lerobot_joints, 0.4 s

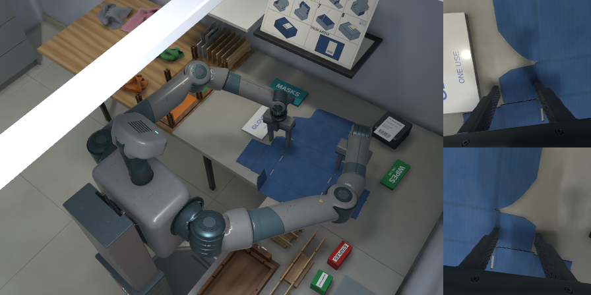R joints 77 34 -86 59 85 -81 15, 754 -326 14, -1 5 -100, 17 -98 -5, 70. L joints 93 3 -120 65 108 -62 67, 700 -19 14, 1 -5 -100, 17 -98 5, 69. Torso joints 693. Base. Camera -237 -720 1598, 38 45 -81, 68 -73 -8
{"right_j1.pos": 77.3, "right_j2.pos": 33.7, "right_j3.pos": -86.0, "right_j4.pos": 58.8, "right_j5.pos": 85.1, "right_j6.pos": -80.9, "right_j7.pos": 15.0, "right_grip.pos": 54, "left_j1.pos": 92.9, "left_j2.pos": 3.2, "left_j3.pos": -120.3, "left_j4.pos": 64.9, "left_j5.pos": 107.7, "left_j6.pos": -61.7, "left_j7.pos": 66.6, "left_grip.pos": 54, "t1.pos": 692.9, "forward.pos": 0.0, "left.pos": 0.0, "turn_left.pos": 0.0}

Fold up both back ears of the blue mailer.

{"right_j1.pos": 77.2, "right_j2.pos": 33.4, "right_j3.pos": -85.9, "right_j4.pos": 59.4, "right_j5.pos": 85.1, "right_j6.pos": -81.0, "right_j7.pos": 15.9, "right_grip.pos": 54, "left_j1.pos": 92.4, "left_j2.pos": 2.2, "left_j3.pos": -119.8, "left_j4.pos": 63.4, "left_j5.pos": 107.8, "left_j6.pos": -62.1, "left_j7.pos": 66.3, "left_grip.pos": 54, "t1.pos": 692.6, "forward.pos": -0.3, "left.pos": 0.1, "turn_left.pos": 0.0}
